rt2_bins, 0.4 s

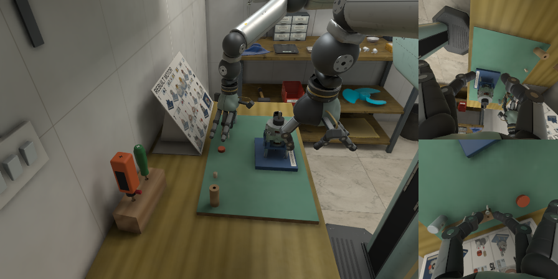R 610 -77 910, 1 3 -100, 26 96 3, 17, tips 0 -18 145, 23 102 130, 0 17 147, -23 102 130. L 383 235 1079, 4 -17 -98, 98 21 0, 46, tips 0 33 145, 23 -102 130, 0 -31 146, -23 -102 130. Base. Camera 489 771 1459, 19 -79 -58, -98 -20 -4

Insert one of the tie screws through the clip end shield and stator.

0 128 128 119 128 128 128 221 128 128 128 128 128 128 128 128 128 128 128 128 128 128 128 128 128 128 162 128 128 128 128 128 128 128 128 128 128 128 128 128 128 128
